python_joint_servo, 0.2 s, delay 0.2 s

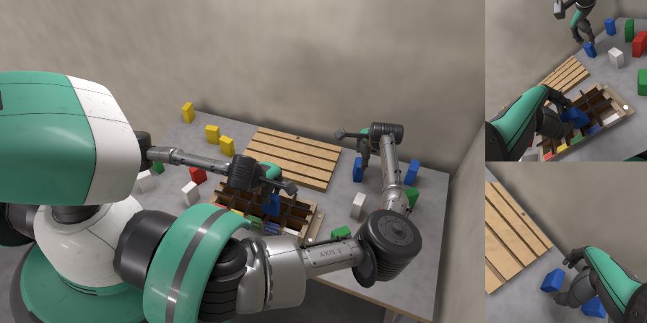R joints 70 53 -71 68 80 -48 -4, 630 -349 90, -1 0 -100, 96 28 -1, 57, tips 15 11 124, 24 83 125, 7 83 125, -10 40 66, -22 39 59. L joints 65 -3 -80 101 26 -106 87, 368 -162 138, -1 0 -100, -100 2 1, 21, tips 15 -29 124, 24 -64 125, 6 -65 125, -10 -42 56, -22 -42 51. Torso joints 322. Base. Camera -146 -391 882, 59 34 -73, 42 -90 -8
right.servo_j([1.218, 0.921, -1.246, 1.181, 1.388, -0.839, -0.071])
right.gripper.move(0.057)
right.move_thumb(0.015, 0.011, 0.124)
right.move_index(0.024, 0.083, 0.125)
right.move_middle(0.007, 0.083, 0.125)
right.move_ring(-0.010, 0.040, 0.066)
right.move_little(-0.022, 0.039, 0.059)
left.servo_j([1.137, -0.049, -1.405, 1.764, 0.452, -1.845, 1.513])
left.gripper.move(0.021)
left.move_thumb(0.015, -0.029, 0.124)
left.move_index(0.024, -0.064, 0.125)
left.move_middle(0.006, -0.065, 0.125)
left.move_ring(-0.010, -0.042, 0.056)
left.move_little(-0.022, -0.042, 0.051)
torso.move(0.322)
base.move(0.000, 0.000, 0.000)

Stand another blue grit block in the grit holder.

right.servo_j([1.216, 0.920, -1.245, 1.177, 1.391, -0.837, -0.075])
right.move_ring(-0.010, 0.040, 0.065)
right.move_little(-0.021, 0.039, 0.059)
left.servo_j([1.188, -0.094, -1.454, 1.716, 0.501, -1.826, 1.586])
left.gripper.move(0.006)
left.move_thumb(0.016, -0.042, 0.121)
left.move_index(0.023, -0.057, 0.123)
left.move_middle(0.006, -0.060, 0.123)
left.move_ring(-0.010, -0.042, 0.057)
left.move_little(-0.021, -0.041, 0.052)
